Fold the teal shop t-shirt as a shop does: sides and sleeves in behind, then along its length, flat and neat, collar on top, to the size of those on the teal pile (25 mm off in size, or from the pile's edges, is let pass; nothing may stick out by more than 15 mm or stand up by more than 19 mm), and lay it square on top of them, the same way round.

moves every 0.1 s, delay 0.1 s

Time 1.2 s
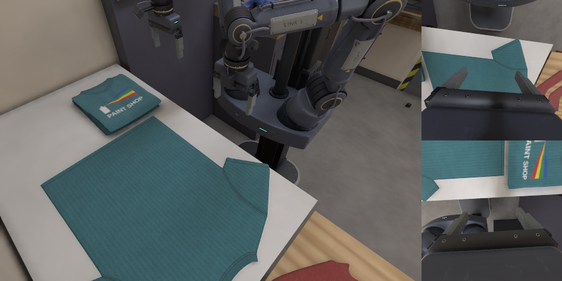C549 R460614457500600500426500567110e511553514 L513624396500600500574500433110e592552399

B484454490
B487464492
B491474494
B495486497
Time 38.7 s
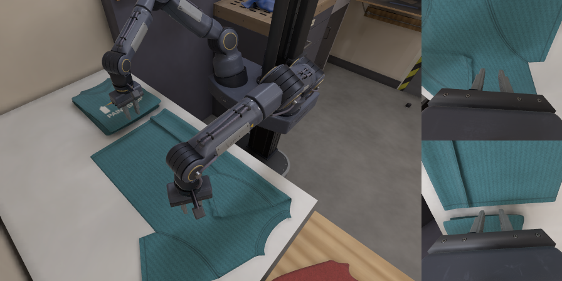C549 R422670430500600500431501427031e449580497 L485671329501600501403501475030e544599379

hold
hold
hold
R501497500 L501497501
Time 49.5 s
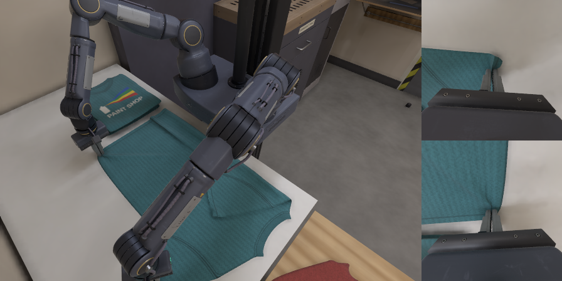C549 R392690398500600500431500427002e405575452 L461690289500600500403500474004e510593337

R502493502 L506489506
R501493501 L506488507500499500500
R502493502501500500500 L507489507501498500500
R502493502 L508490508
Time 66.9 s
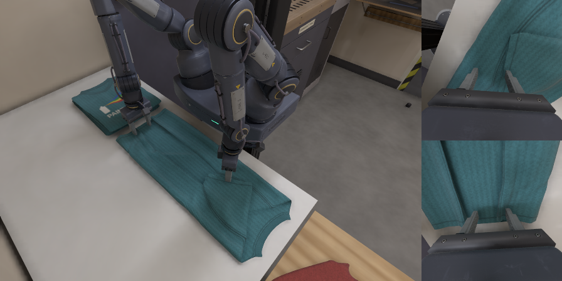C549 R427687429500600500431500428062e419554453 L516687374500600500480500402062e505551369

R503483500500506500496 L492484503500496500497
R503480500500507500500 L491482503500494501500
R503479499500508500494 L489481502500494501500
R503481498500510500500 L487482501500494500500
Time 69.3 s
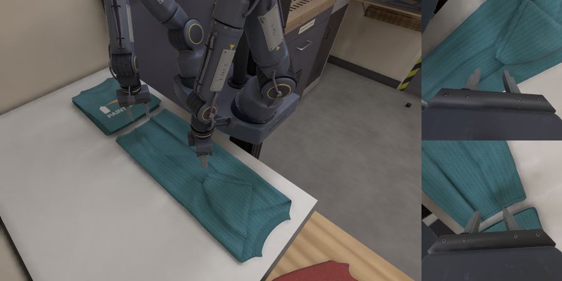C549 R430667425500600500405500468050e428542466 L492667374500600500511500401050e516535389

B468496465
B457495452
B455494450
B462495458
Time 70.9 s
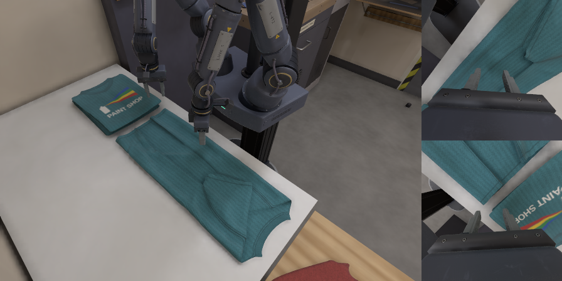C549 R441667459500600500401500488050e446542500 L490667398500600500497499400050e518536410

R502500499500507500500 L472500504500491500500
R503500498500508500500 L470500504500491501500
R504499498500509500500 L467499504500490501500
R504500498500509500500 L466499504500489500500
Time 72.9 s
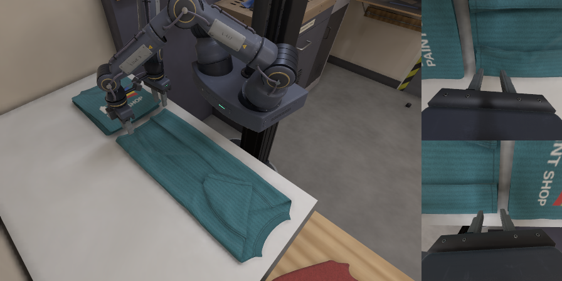C549 R446674453500600500422500562038e450542484 L418673413501600500568499426038e481570432

R502510498500505500500 L488512505500496501500
R502510499500503500500 L493511503
R502510499 L496511502500498500500
R502510499499501501500 L498511501
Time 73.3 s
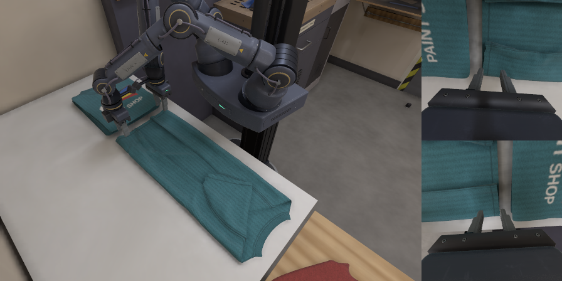C549 R446679453500600500427500568038e450545478 L413679415500600500571500430038e478578432

R502511500 L499511501
R501511500 L499511501500500501500
R501511500500500500500 L500510501
R501510500 L501509500
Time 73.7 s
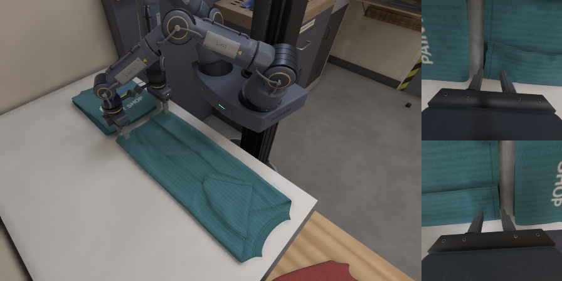C549 R446684453500600500427500569038e449548472 L412684416500600500572500431038e476582432

R501508500 L500507500
R501504500 L501505500
L501501500
hold
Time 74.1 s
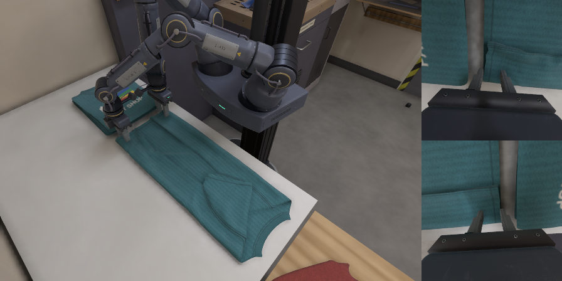C549 R446687453500600500427500569038e448551468 L412687416500600500572500431038e475584432

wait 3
R502500500
R502500499
hold
hold
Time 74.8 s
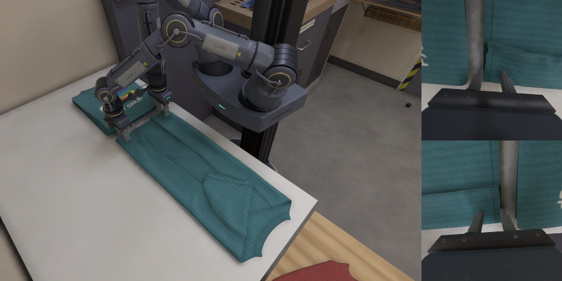C549 R447687452500600499427500569038e449551468 L412687416500600500572500431038e475584432

hold
R502500499 L503500499
R504501497 L506501496
R505501497 L506502495
R503502498 L504503497
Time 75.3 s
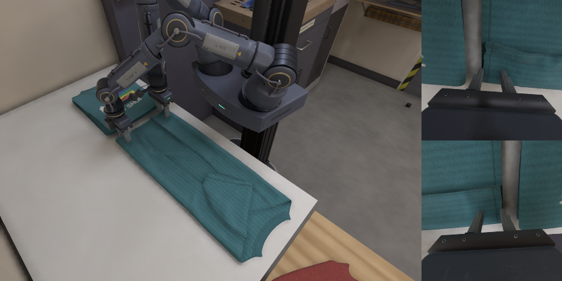C549 R447687452500600500427500569038e449551467 L413687415500600500572500431038e475584432

R502502500 L501503500
R501502500 L501502500
R501501500 L501502500
R501502500 L501502500
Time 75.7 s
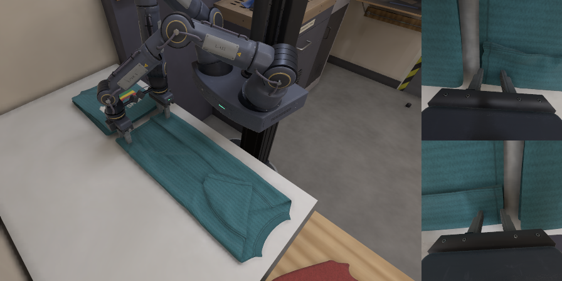C549 R448688451500600500427500569038e449552465 L413689415500600500572500431038e475584431

R501502500 L501503500
R501502500 L501503500
R501501500 L502502500
R501502500 L502501500
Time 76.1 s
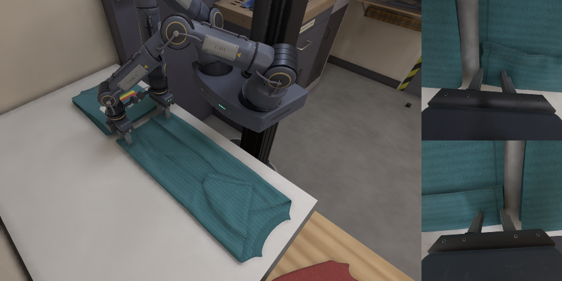C549 R448689451500600500427500569038e449553464 L413690415500600500572500431038e475585431

R501502500 L501501500
R501502500 L501502500
hold
R501501500
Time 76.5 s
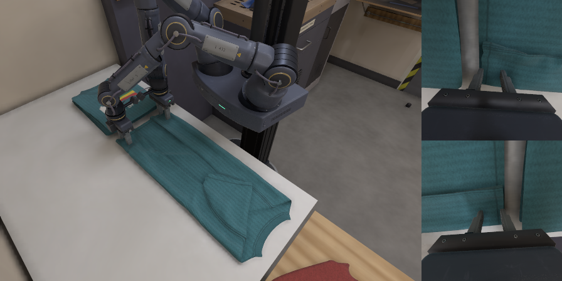C549 R448690451500600500427500569038e449554463 L413690415500600500572500431038e475585431

hold
R501502500 L502502500
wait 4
R501501500500500500496 L502502500500499500496
hold
R502502499
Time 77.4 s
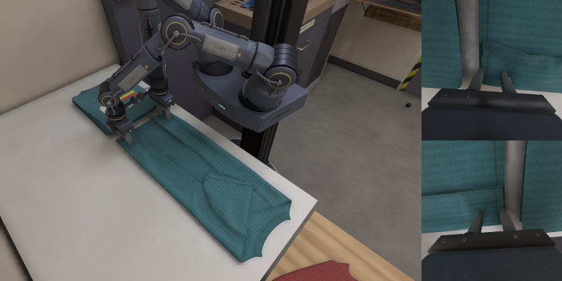C549 R448690451500600500427500569038e449554463 L413690415500600500573500431038e475585431

hold
R501501500500500500497
R501501500500500500490
R501502500
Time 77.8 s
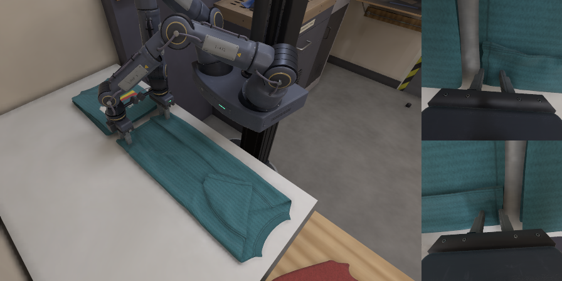C549 R448690451500600500427500569026e450554463 L413690415499600500573500431034e475585431

R501502500500500500509
hold
hold
hold
R501501500
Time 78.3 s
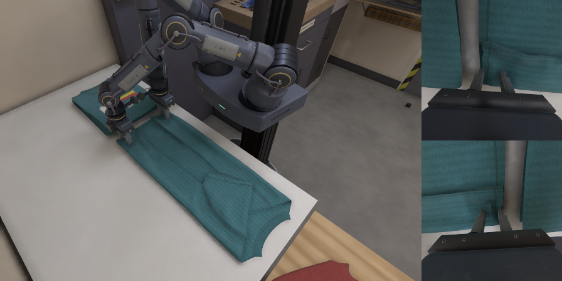C549 R448690451499600500428500569033e450554463 L413690415499600500573500431034e475585431

R501501500500500500496 L502502499500500499495
R502502500
L503502499500500500500
hold
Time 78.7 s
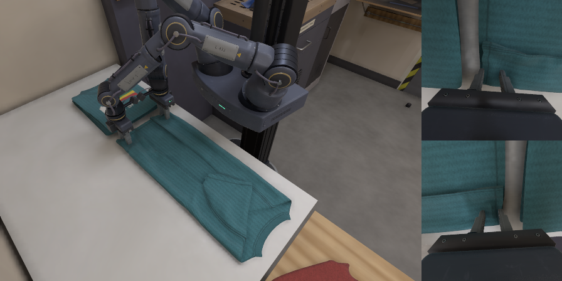C549 R448690451499600500428499569030e450554462 L413690415500600500573500431034e475585431

hold
hold
R502501500500500499496 L502502500500500500496
hold
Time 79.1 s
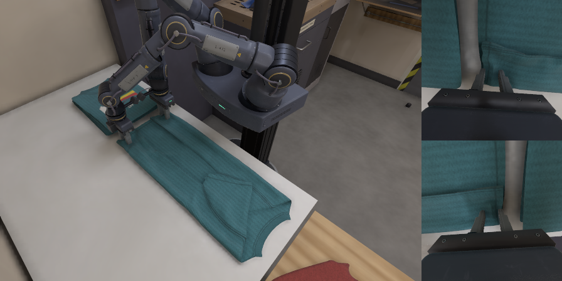C549 R448690451499600500428499569026e450554462 L413690414500600500573500431026e475585431

R501502500500500500497 L502503499500500499497
L502502499
hold
L502503499500500500500
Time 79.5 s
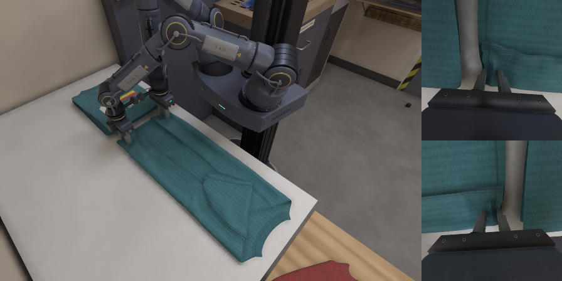C549 R448690451500600500428500569024e450554463 L413690414500600500572500431024e475585431

R502502499500500500497 L503503499500500500497
L503502499
R502501499499500500496 L503502499500500500495
hold
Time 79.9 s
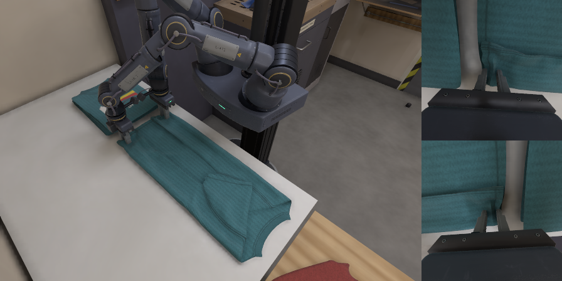C549 R448690451500600500428500569018e450554462 L413690414500600500572500431017e475585431

R502502499
R502502500500500500497
R502502500500500500495 L503503499500500499496
R502502499
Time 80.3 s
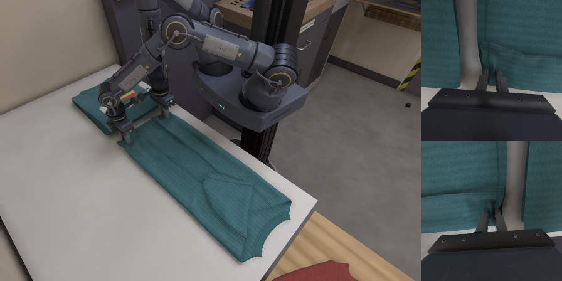C549 R448690451499600500428500569013e450554462 L414690414500600500572501431014e475585431

L503502499
hold
R502501500500500500496 L503503499500500500495
hold
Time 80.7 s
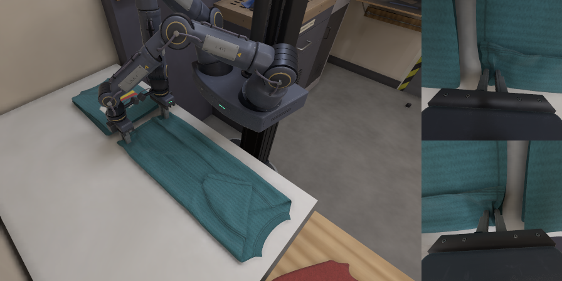C549 R449690450500600500428500569009e450554462 L414690414500600500572500431009e475585431

R502502500 L503502499
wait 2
L502503499
R501502500500500499497 L502503499500500500497
hold
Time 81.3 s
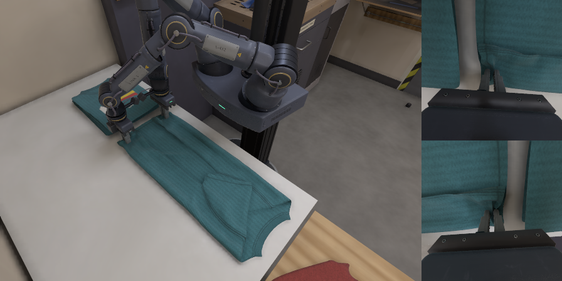C549 R449690450499600500428500569009e451554461 L414690414500600500572501431009e475584430

hold
R502502499500500500505 L503502499
hold
R501501500
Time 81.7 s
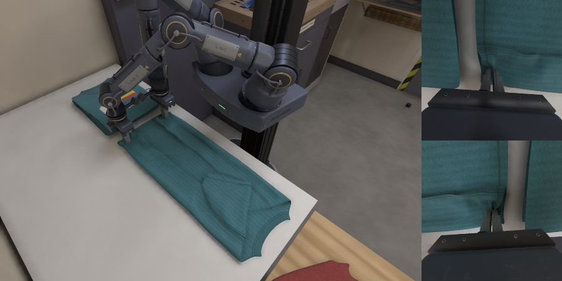C549 R449690450500600500428500569003e450554462 L414690414499600501572501431005e475584430

R501501500500499500495 L502503500499500499490
R501502500
hold
hold
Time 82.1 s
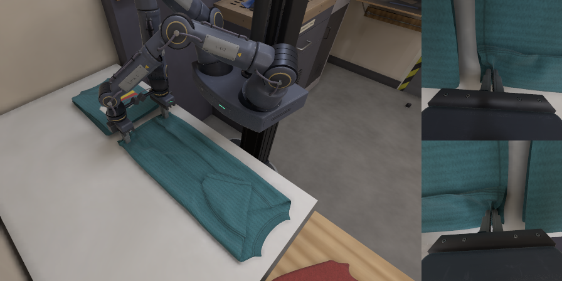C549 R449690450500600500427500569004e450554462 L414690414500600500572500431004e475585431

L502502500
hold
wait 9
R501501500500501501510 L502502500501500500510
R501500501500501501516 L502501500501500500515
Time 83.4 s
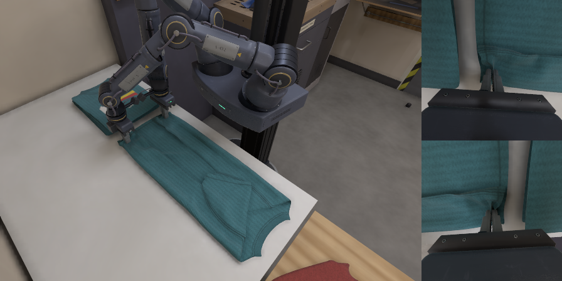C549 R449690450500600500427500569002e450554462 L414690414500600500572500431004e475585431

R500500501 L501501501
R500500501500500500523 L501501501500500500516
R500500501 L501501501
R500500501500500500510 L501500501500500500508
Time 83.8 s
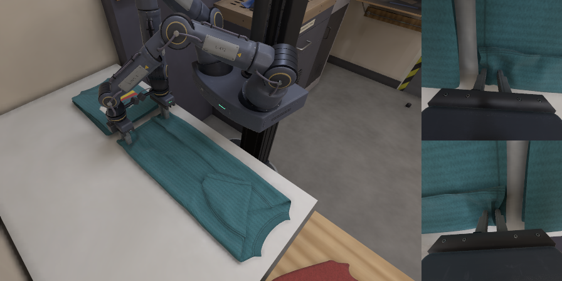C549 R449690450500600500428500569023e450554462 L414690414500600500572500431025e475584431

L500500501
R500500501500500500507 L500501501500500500507
R500500502 L500501501
L501499501
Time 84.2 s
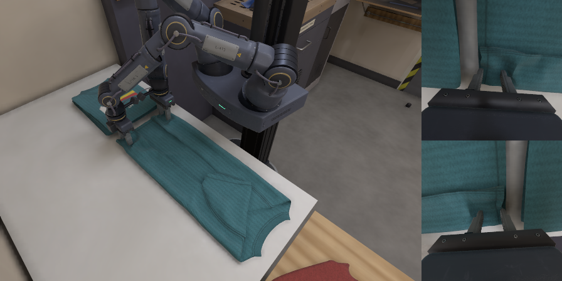C549 R448690451500600500428500569039e450554463 L413690414500600500572500431039e475585431

R501496501 L501496500
R502492502 L500492499
R503491503 L499491498
R505494503 L498493497
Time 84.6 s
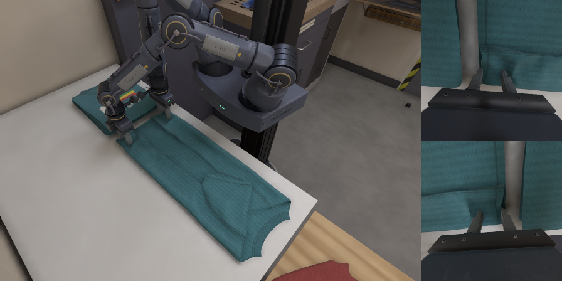C549 R448688451500600500428500569040e450552464 L413689414500600500572500431040e475584431

R507497504 L496496494
R509498507 L495499491
R510499508 L495500490
R509500506 L495500492
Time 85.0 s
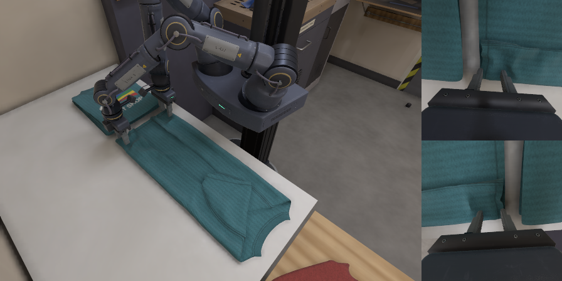C549 R451687454500600500428500569040e452550465 L411687412500600500572500431040e475585429

R506501505
L500500498
R502502500 L501501500
R501502500 L501502500
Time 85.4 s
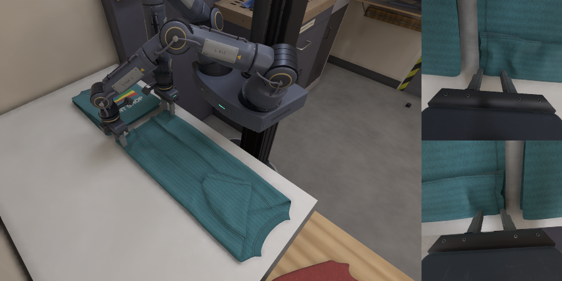C549 R453687455500600500428500569040e454550463 L410687410500600500572500431040e474587427

R501501500
L501500500
hold
R501500500
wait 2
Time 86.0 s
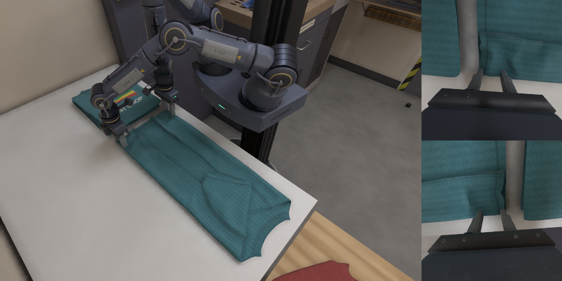C549 R453688455500600500428500569040e454551462 L410688410500600500572500431040e474587427

hold
L501500500
R501501501 L500501500
R502502501 L500502499
R502502500 L500503499
R501502500 L501503499
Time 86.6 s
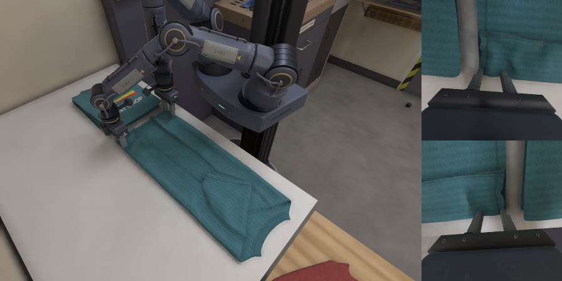C549 R453688456500600500428500569040e454551461 L409689409500600500572500431040e474588427

R501502500 L501503500
R501502501 L501502500
R501502500 L501502500
R501502500
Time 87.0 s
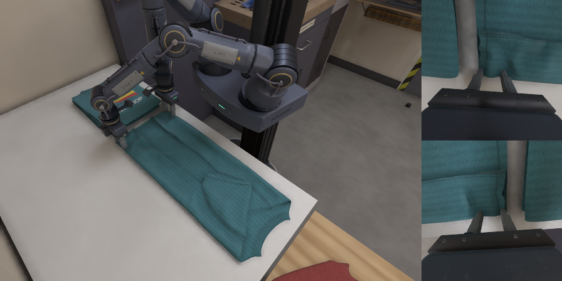C549 R453689456500600500428500569040e454552460 L409690409500600500572500431040e473589427

R501502500 L502501500
L502502500
R501501500
L501502500
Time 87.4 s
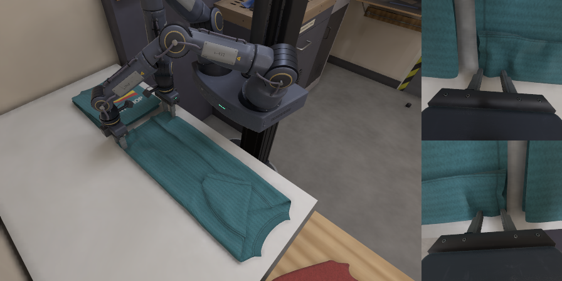C549 R453690456500600500428500569040e454553459 L409690409500600500572500431040e473589427

R501501500
R501502500 L502503500
hold
hold
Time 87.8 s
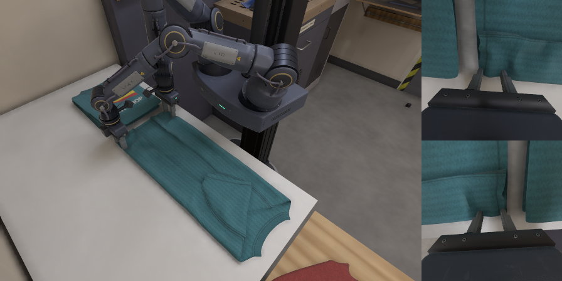C549 R453690456500600500428500569040e454553459 L409690409500600500572500431040e473589426

hold
R501501500500500500497 L502502500500500500497
hold
R501502500
L501503500
R501502500500500500497
L502502500
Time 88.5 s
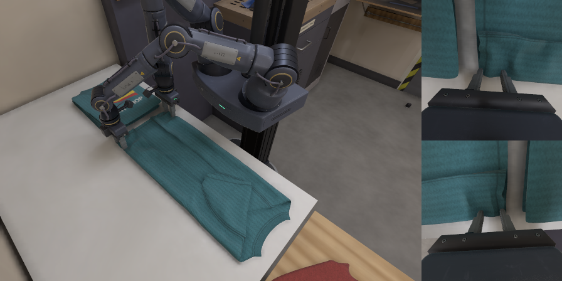C549 R453690456499600500428500569037e454553459 L409690409500600500572500431040e473590426

R501501500
hold
R501502500 L501503500500499500497
hold
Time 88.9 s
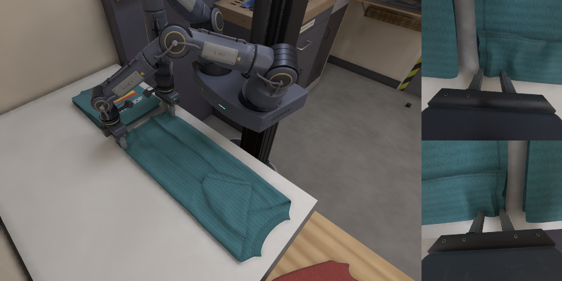C549 R453690456499600500428500569034e455553459 L409690409500600500572500431037e473589426

R501502500500500500497 L502502500500500500497
R501502500500500500496
R501502500500500500509
hold
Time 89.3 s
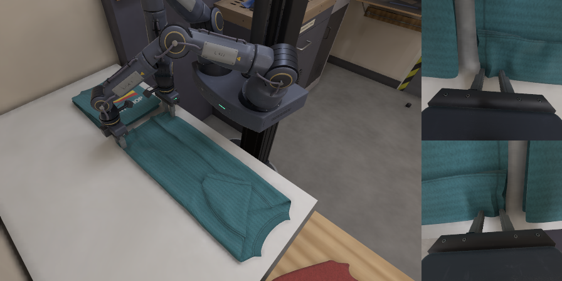C549 R453690456499600500428500569034e455553458 L409690409500600500573500431032e473590426

L501503500
hold
R501501501500500500497 L502503500500500500497
hold
R501502500
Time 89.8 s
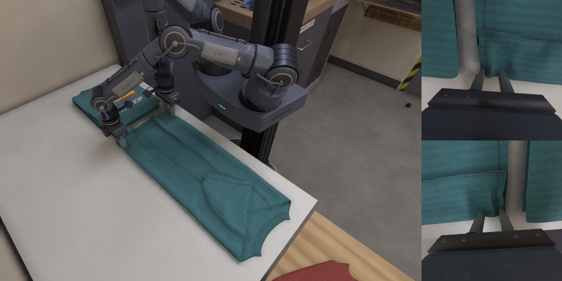C549 R453690455499600500428500569033e455553458 L409690409500600500573500431032e473590426

L502502500
hold
R501502501500500499497
hold
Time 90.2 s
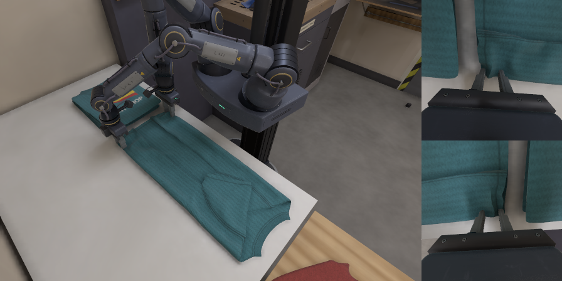C549 R453690455499600500428500570028e455553458 L409690409500600500572500431029e473590426

L501503501
R501502500501500500497 L501503500500500500497
hold
hold
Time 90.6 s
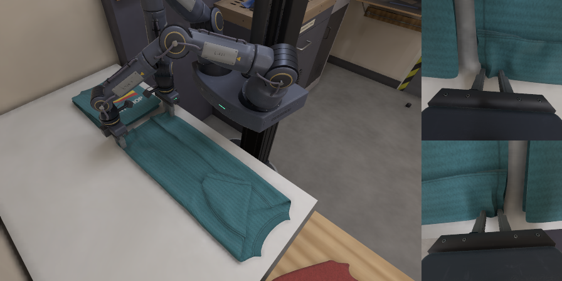C549 R453690455499600500428499570026e454553459 L409690409500600500572500431029e473590426

hold
hold
L502502500
R501502500500500500497 L502502500500500500496
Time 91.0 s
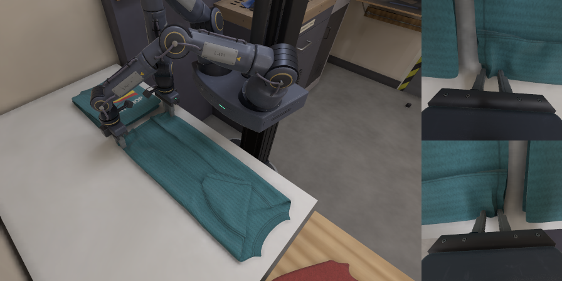C549 R453690455500600500428499570026e454553459 L409690409500600500572500431027e473590426

hold
L501503500
hold
hold
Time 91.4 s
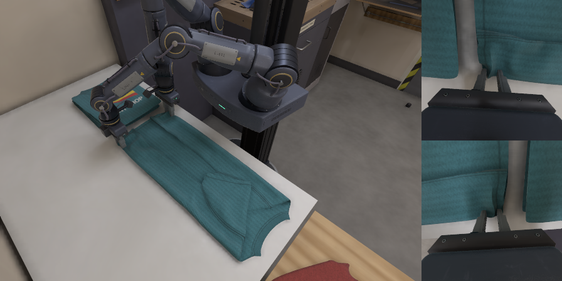C549 R453690455499600500428499570023e455553459 L409690409500600500572500431023e473590426

hold
R501502501500499500496 L501503500500500501497
hold
R501502500
L502502501500500500497
